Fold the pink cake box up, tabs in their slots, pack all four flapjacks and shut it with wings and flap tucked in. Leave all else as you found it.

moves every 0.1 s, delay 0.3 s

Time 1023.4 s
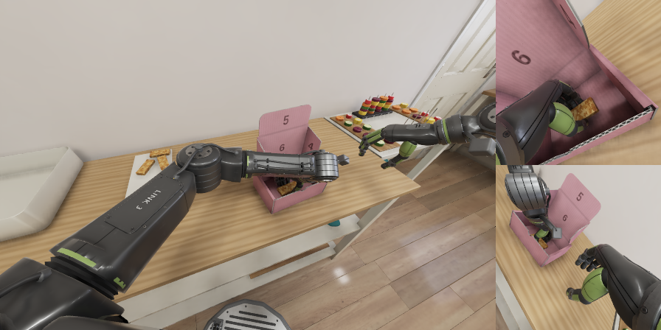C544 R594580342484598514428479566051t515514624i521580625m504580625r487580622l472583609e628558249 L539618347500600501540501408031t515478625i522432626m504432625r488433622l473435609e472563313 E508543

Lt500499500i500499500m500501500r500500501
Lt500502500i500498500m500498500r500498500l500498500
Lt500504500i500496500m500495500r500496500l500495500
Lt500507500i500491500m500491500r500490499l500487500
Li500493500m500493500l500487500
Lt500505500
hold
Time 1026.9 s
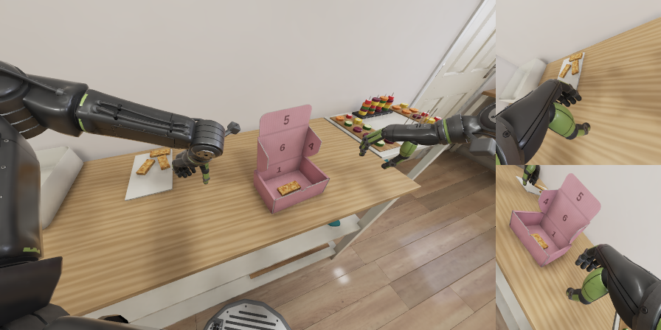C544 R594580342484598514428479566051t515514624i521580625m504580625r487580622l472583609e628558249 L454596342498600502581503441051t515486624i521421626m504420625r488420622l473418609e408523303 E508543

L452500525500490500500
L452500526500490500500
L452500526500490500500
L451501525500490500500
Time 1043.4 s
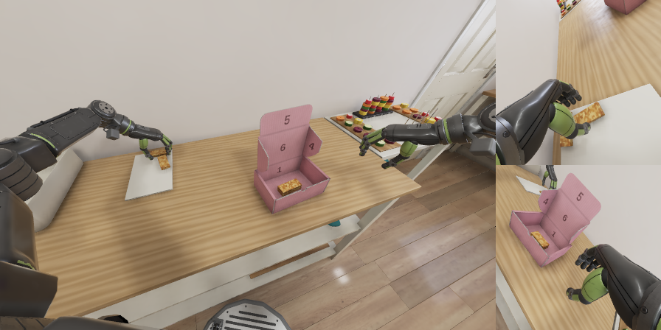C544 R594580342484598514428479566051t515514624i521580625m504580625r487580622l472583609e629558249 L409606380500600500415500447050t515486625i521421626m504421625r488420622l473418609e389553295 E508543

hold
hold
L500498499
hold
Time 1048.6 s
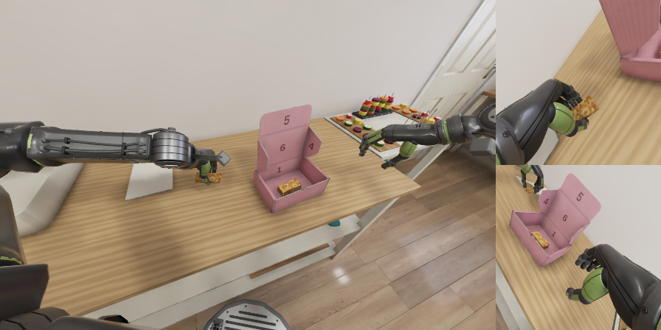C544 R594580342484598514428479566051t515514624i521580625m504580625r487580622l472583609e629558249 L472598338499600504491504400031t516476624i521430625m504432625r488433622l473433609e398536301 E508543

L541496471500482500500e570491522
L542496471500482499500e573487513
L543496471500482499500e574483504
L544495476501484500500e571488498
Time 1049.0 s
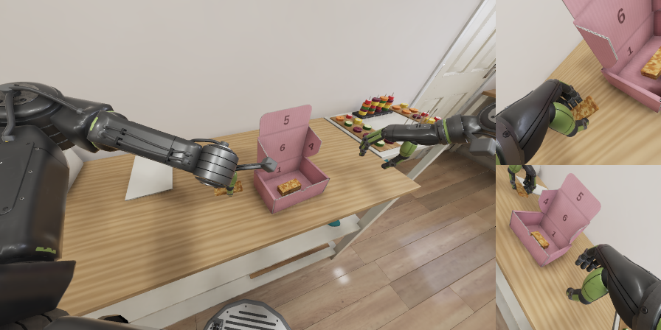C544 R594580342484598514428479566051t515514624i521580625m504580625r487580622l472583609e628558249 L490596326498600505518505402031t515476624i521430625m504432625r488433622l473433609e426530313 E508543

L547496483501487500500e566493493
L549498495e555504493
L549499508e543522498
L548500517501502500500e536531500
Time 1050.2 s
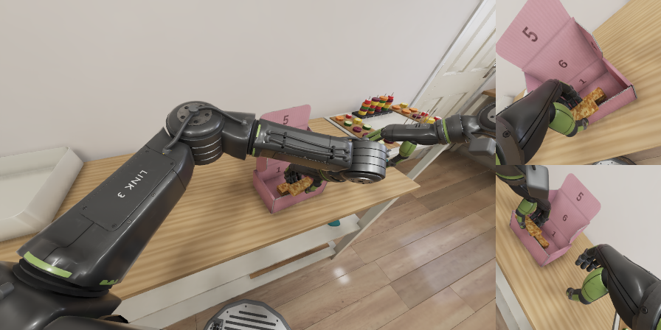C544 R594580342484598514428479566051t515514624i521580625m504580625r487580622l472583609e628558249 L541596335497600506541507409031t515476624i521430625m504432625r488433622l473433609e475542312 E508543

L497499506
hold
hold
hold
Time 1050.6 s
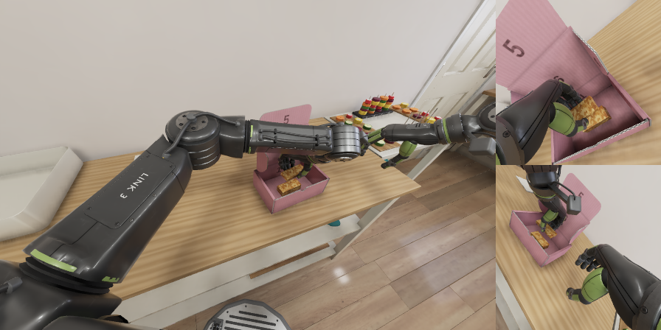C544 R594580342484598514428479566051t515514624i521580625m504580625r487580622l472583609e628558249 L539597347497600507540508409031t515476624i521430625m504431625r488433622l473433609e474544312 E508543

hold
L498499499
L498499499
hold
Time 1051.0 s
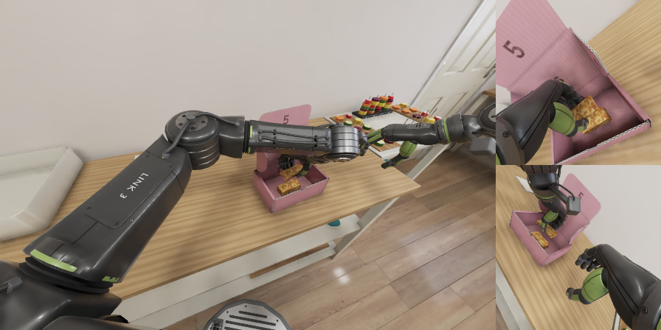C544 R594580342484598514428479566051t515514624i521580625m504580625r487580622l472583609e628558249 L539597347497600507540508409031t515476624i521430625m504432625r488433622l473433609e474544313 E508543

hold
L498512499498500499500
L498525500496500498500e497526503
Re499503502 L498528500496500498500
L498524500497500498500
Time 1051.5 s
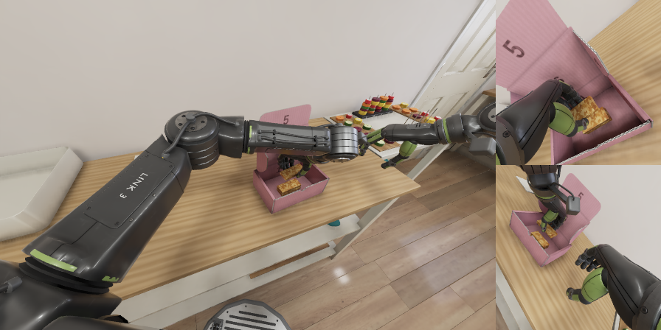C544 R594580342484598514428479566051t515514624i521580625m504580625r487580622l472583609e628558249 L538599347497600506540507409031t515476624i521430625m504432625r488433622l473433609e473546313 E508543

L499519499498500499500
L499512499
L499506498
hold
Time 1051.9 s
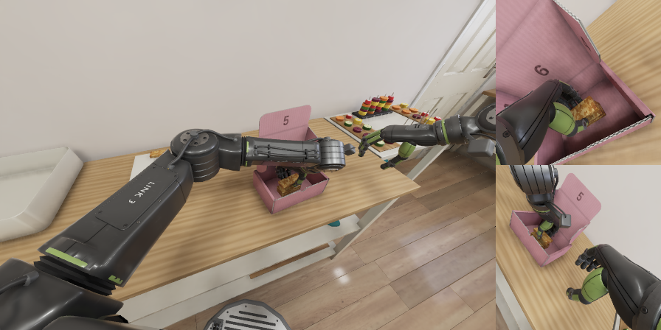C544 R594580342484598514428479566051t515514624i521580625m504580625r487580622l472583609e628559249 L538611347500600501540501408031t515476624i521430625m504431625r488433622l473433609e472555313 E508543

hold
Lt500494499m500503500
Lt500498500i500501500m500501500r500501500
Lt500501500i500499500m500499500r500499500l500499500
Lt500503500i500497500m500496500r500496500l500496500
Lt500505500i500495500m500495500r500494500l500494500
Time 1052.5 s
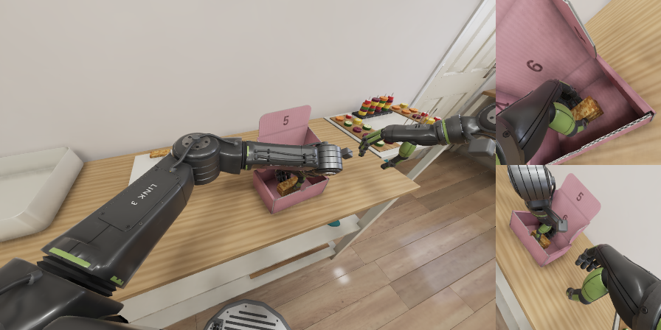C544 R594580342484598514428479566051t515514624i521580625m504580625r487580622l472583609e628559249 L538613347500600501540501408033t515478624i521429625m504431625r487433622l473433609e472557314 E508543

Lt500505500i500494500m500493500r500491500l500489500
Li500497501
hold
L499496499
L499484499502500500500
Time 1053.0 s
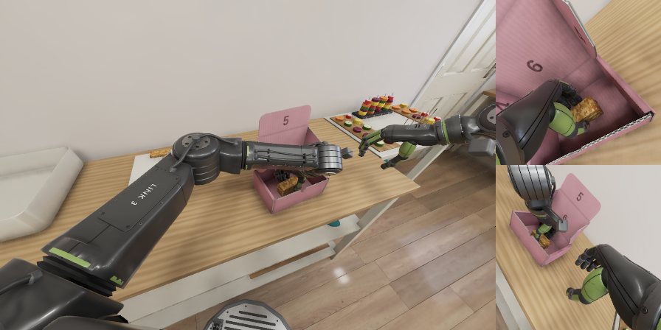C544 R594580342484598514428479566051t515514624i521580625m504580625r487580622l472583609e628559249 L538613347500600501540501408044t515483624i521423625m504424625r487424622l473422609e472557314 E508543

L500470497504500501500t500503500i500497500m500497500r500497500l500497500
L501463487504500502500
L503463474504500502500e508478496
L505474461e510484495
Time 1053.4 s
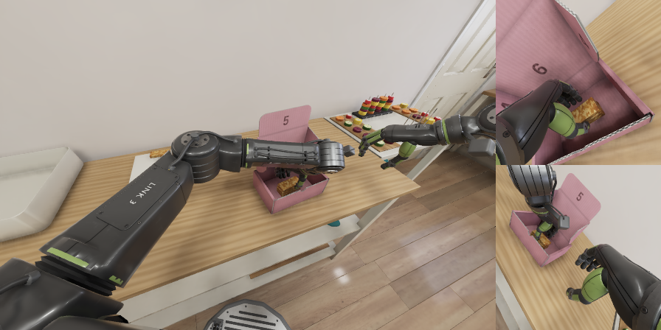C544 R594580342484598514428479566051t515514624i521580625m504580625r487580622l472583609e628559249 L538606347499600504540504408046t515484624i521423626m504422625r487422622l473420609e472553313 E508543

L503487452e511491495
L490494452500498500500e501487498
L473497457499497500500e490478501
L459498466498496500500e478480505
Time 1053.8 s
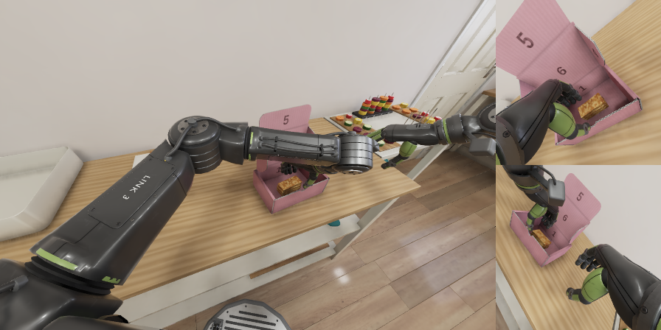C544 R594580342484598514428479566051t515514624i521580625m504580625r487580622l472583609e628559250 L540595332497600508540508409051t515486624i521421626m504420625r487420622l473418609e475546312 E508543

L451498474498495500500e470480506
L447499482499495500500e464477505
L446499489499496500500e461470501
L448500502498498500500e457464496
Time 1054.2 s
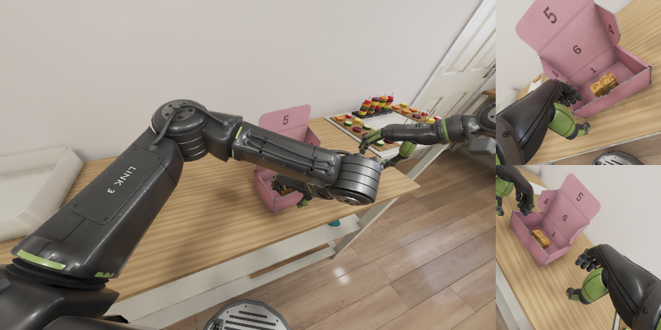C544 R594580342484598514428479566051t515514624i521580625m504580625r487580622l472583609e628559250 L526594317498600507545507411051t515486624i521421626m504420625r487420622l473418609e466537314 E508543

L449500515e452470494
L451500525499501500500e447486496
L454501531499502500500e445499497
L456501533499502500500e448502494
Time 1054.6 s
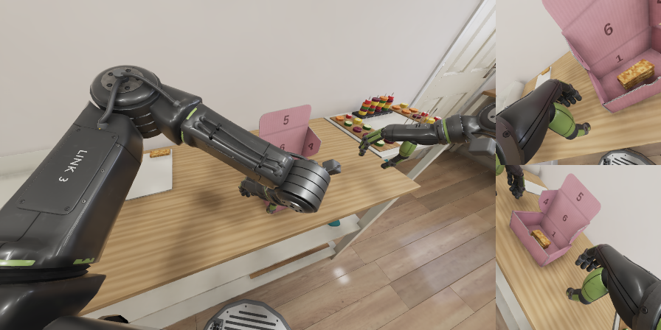C544 R594580342484598514428479566051t515514624i521580625m504580625r487580622l472583609e628559250 L504595318498600506548506412051t515486624i521421626m504420625r487420622l473418609e448524313 E508543

L456501532499502500500
L456500531500503500500
L456500532500503500500
L456500532500502500500
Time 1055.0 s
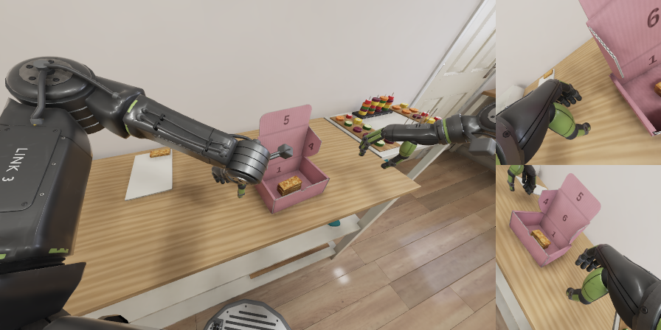C544 R594580342484598514428479566051t515514624i521580625m504580625r487580622l472583609e628559249 L485595332498600504545504411051t515486624i521421626m504420625r487420622l473418609e425525310 E508543

L456500532500502500500
L456500533500502500500
L457500533500502500500
L456501532500502500500
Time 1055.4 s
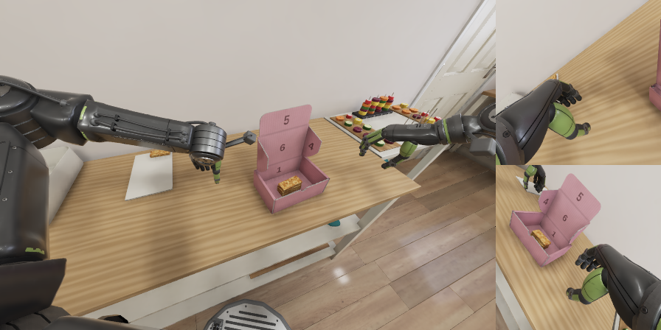C544 R594580342484598514428479566051t515514624i521580625m504580625r487580622l472583609e628559249 L467596346498600503541503409051t515486624i521421626m504420625r487420622l473418609e405529304 E508543

L456501531500503500500
L456500532e481509486
L457500532500502500500e486507489
L457500532500502500500e490506492
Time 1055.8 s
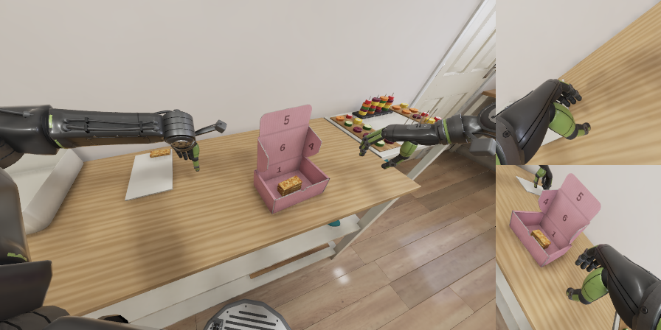C544 R594580342484598514428479566051t515514624i521580625m504580625r487580622l472583609e628559249 L448596360499600502538502408051t515486624i521421626m504420625r487420622l473418609e393535296 E508543

L457501532500503500500e493505494
L457500532e496505497
L457500532501502500500e499505500
L457500532500503500500
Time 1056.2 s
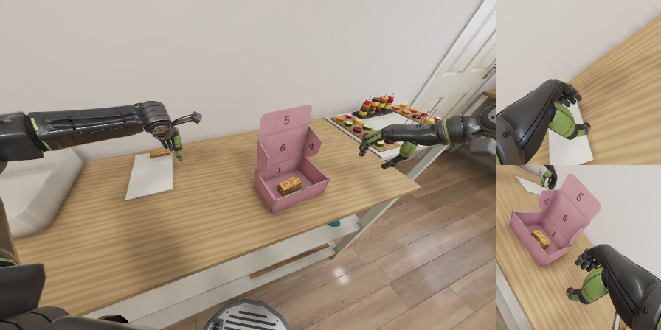C544 R594580342484598514428479566051t515514624i521580625m504580625r487580622l472583609e629559249 L427597376499600501534501406051t515486624i521421626m504420625r487420622l473418609e389537293 E508543

L457501532500503500500
L459503532500502500500
L462509529500502500500
L475518520501503500500
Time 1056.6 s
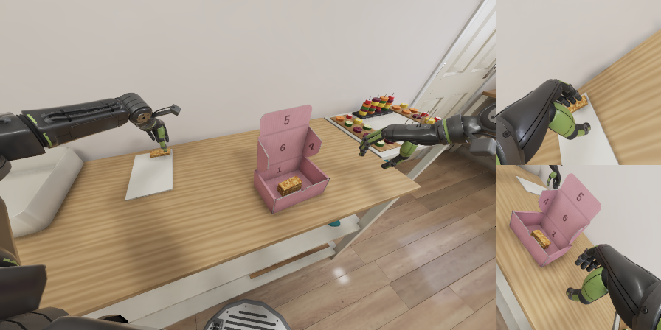C544 R594580342484598514428479566051t515514624i521580625m504580625r487580622l472583609e629559249 L411597389500600501531501405051t515486624i521421626m504420625r487420622l473418609e390540294 E508543

L489524510501503500500
L498516503
L500505500500500500500
hold
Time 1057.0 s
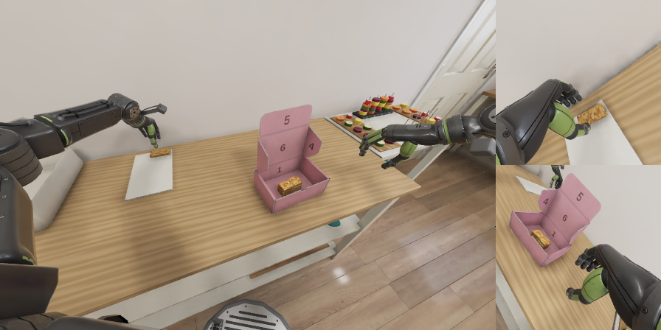C544 R594580342484598514428479566051t515514624i521580625m504580625r487580622l472583609e629559249 L400605398500600500527500404051t515486624i521421626m504420625r487420622l473418609e394546299 E508543

hold
hold
hold
L501499498
L502499498
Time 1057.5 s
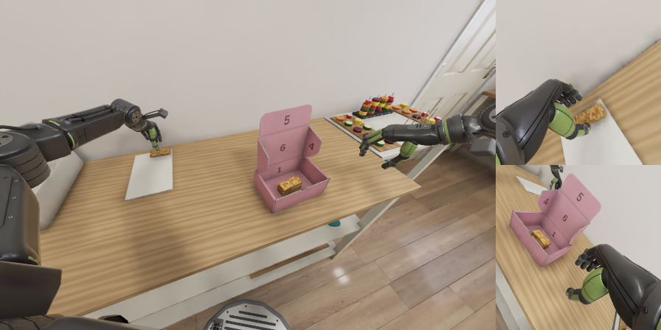C544 R594580342484598514428479566051t515514624i521580625m504580625r487580622l472583609e629559249 L400606399500600500527500404051t515486624i521421626m504420625r487420622l473418609e394547300 E508543

hold
hold
hold
L500507499
L500515499e503504502
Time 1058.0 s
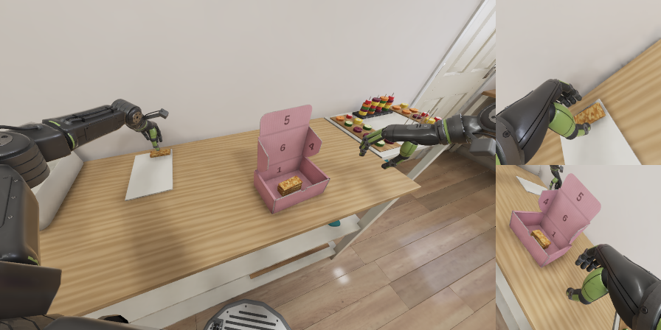C544 R594580342484598514428479566051t515514624i521580625m504580625r487580622l472583609e629559249 L400606398500600500527500404051t515486624i521421626m504420625r487420622l473418609e394547300 E508543

L500518498
L500516499
L500516499
L500513499
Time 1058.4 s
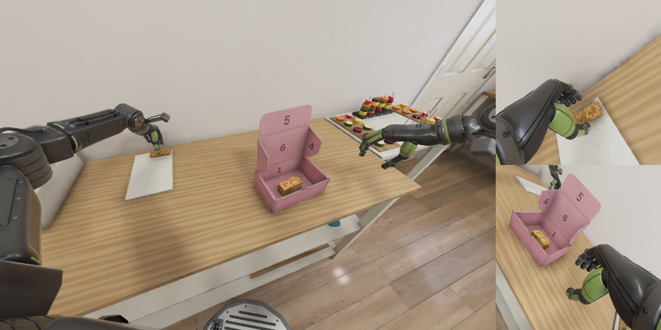C544 R594580342484598514428479566051t515514624i521580625m504580625r487580622l472583609e629559249 L400612398500600500527500404051t515486624i521421626m504420625r487420622l473418609e395549300 E508543

L500507498
hold
L500500499t500494500i500505500m500505500r500505500l500504500
hold
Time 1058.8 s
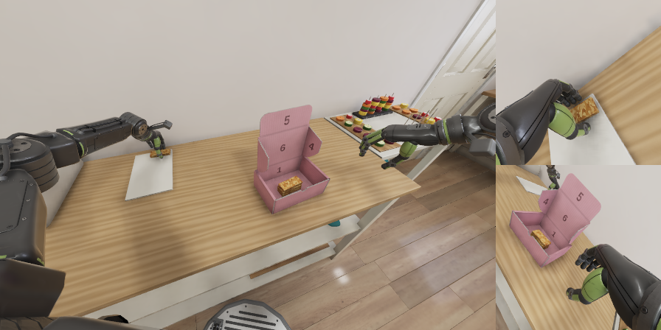C544 R594580342484598514428479566051t515514624i521580625m504580625r487580622l472583609e629559249 L400617398500600500527500404051t515486624i521421626m504420625r487420622l473418609e395551301 E508543

Li500506500m500505500r500505500l500504500
Lt500495500i500506500m500502500r500506500l499504500
Li500506500m501500500r500506500l499504500
Lt500495500i500501500r500506500l500504500
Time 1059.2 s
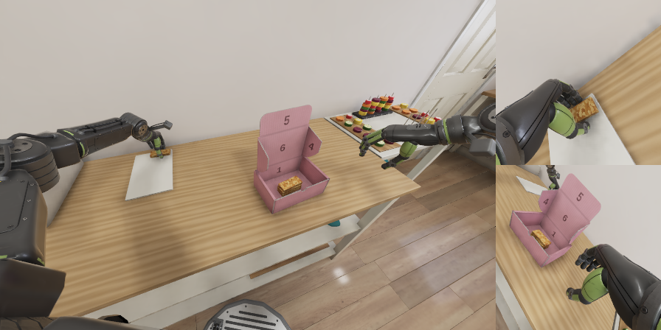C544 R594580342484598514428479566051t515514624i521580625m504580625r487580622l472583609e629559249 L400617399500600500527500404043t515483624i521426626m504424625r487425622l473422609e395551301 E508543

Lt500495500m500499500r500506500l500505500
Lt500495500r500506500l500505500
Lt500498500i500501499r500501500l500505500
Lt500495499i500506499m500502500r500499499l500501500
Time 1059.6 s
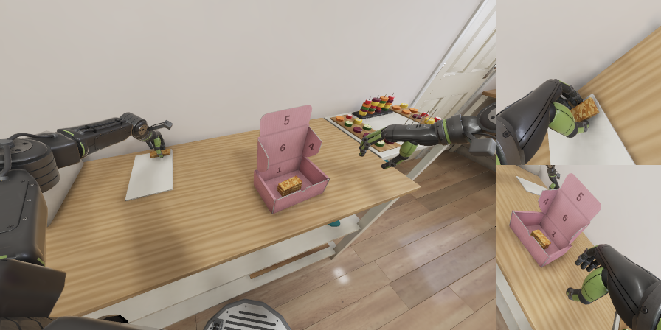C544 R594580342484598514428479566051t515514624i521580625m504580625r487580622l472583609e629559249 L400617399500600500527500404040t515480625i521426626m504424625r487432622l472428609e395551301 E508543

Lt501491498i499509498m500503499
Lt501489498m500503499
Lt501491498m500503499r500501500l500501500
Li500508499m500502500l500501500
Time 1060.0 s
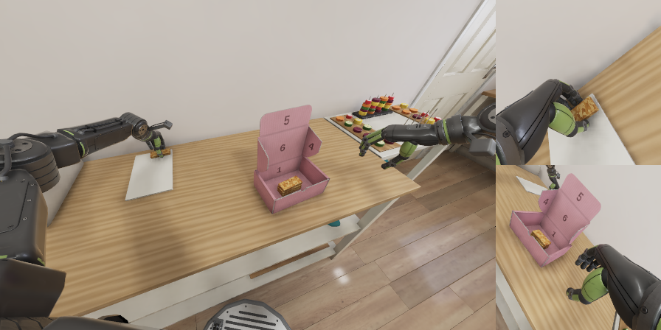C544 R594580342484598514428479566051t515514624i521580625m504580625r487580622l472583609e629559249 L400617399500600500527500404036t515477624i521427626m504425625r487432621l472430609e395551301 E508543

hold
Lt500493499r500502499
hold
L500497498
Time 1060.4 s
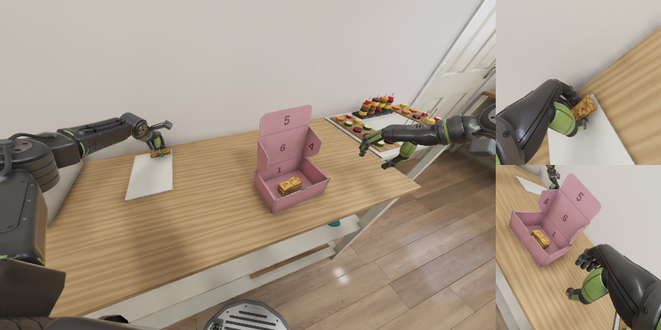C544 R594580342484598514428479566051t515514624i521580625m504580625r487580622l472583609e629559249 L400617399500600500527500404033t515475624i521428626m504426625r487432622l472431609e395551301 E508543

L500485498
L502471498t500491498i500508498m500502499r501501500l500501500
L511463491
L521464482500499500500e491477489
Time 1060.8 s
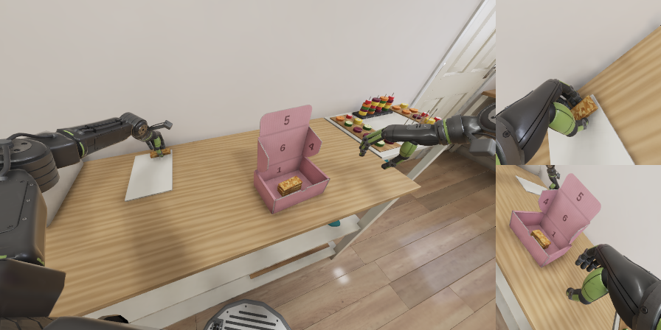C544 R594580342484598514428479566051t515514624i521580625m504580625r487580622l472583609e629559249 L400615398500600500527500404033t515476624i521429626m504427625r487433621l472431609e395550300 E508543

L531475474500498500500
L538488469501497500500
L541496467500497500500
L542497467500497500500
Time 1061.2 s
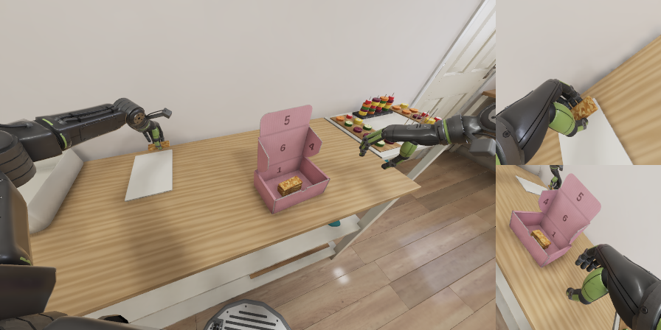C544 R594580342484598514428479566051t515514624i521580625m504580625r487580622l472583609e629559249 L408602392500600501529501404032t514476624i521429625m504429624r488432621l473432609e391542296 E508543

L542496467500498500500
L542496467500498500500t502491499l500501500e504492502
L542496467500498500500e508489505
L542496466500498500500
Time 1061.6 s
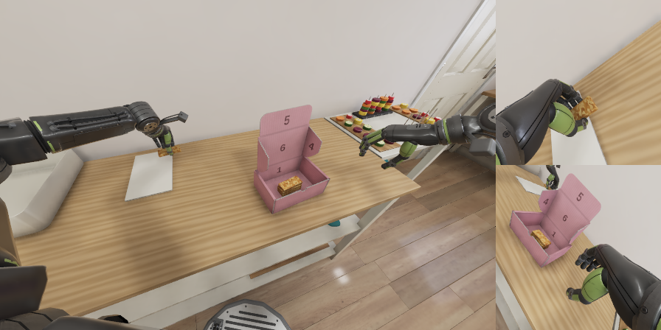C544 R594580342484598514428479566051t515514624i521580625m504580625r487580622l472583609e629559249 L426601378499600502533502406032t514476624i521429625m504429624r488432621l473432609e388540293 E508543

L542496466500497500500
L542495467500497500500
L541496468500498500500
L541496467500498500500e524489516
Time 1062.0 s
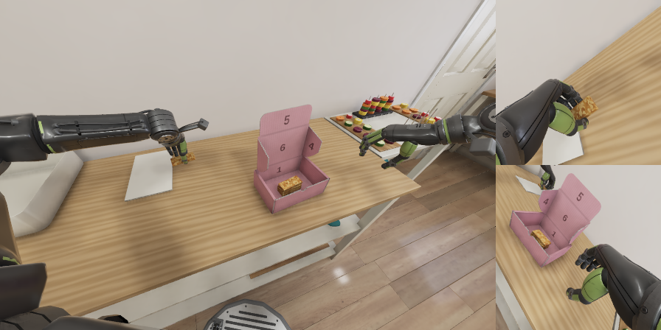C544 R594580342484598514428479566051t515514624i521580625m504580625r487580622l472583609e629559249 L444599364499600503536503407032t515476624i521429625m504429624r488432621l473433609e392536295 E508543

L541496467500497500500e529487518
L541496467500497500500e533489519
L541496467500498500500e536490518
L541497467500498500500
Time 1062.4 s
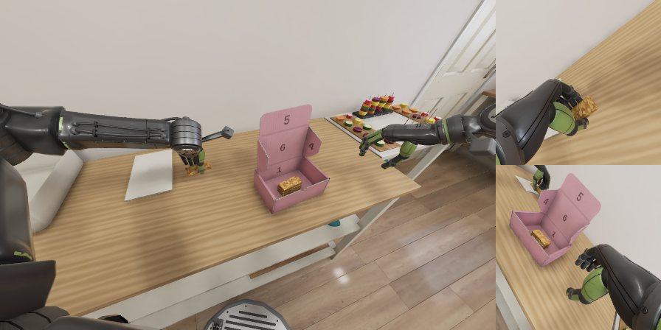C544 R594580342484598514428479566051t515514624i521580625m504580625r487580622l472583609e629559249 L462598350498600504540504408032t515476624i521429625m504429624r488432621l473433609e402532302 E508543

L541496467500497500500
L541496467
L541496467500498500500e549494512
L540496467500497500500e552491508
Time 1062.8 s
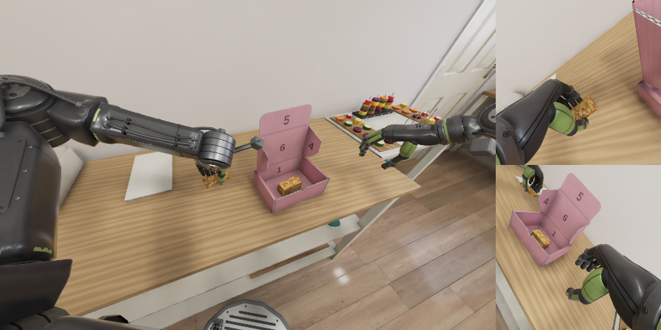C544 R594580342484598514428479566051t515514624i521580625m504580625r487580622l472583609e628559249 L480597336498600505544505410032t515476625i521429625m504429624r488432621l473433609e418528310 E508543

L540496467500497500500e556484501
L541496468500498500500e556486497
L544496474e554493495
L546497482500500500500e551503495
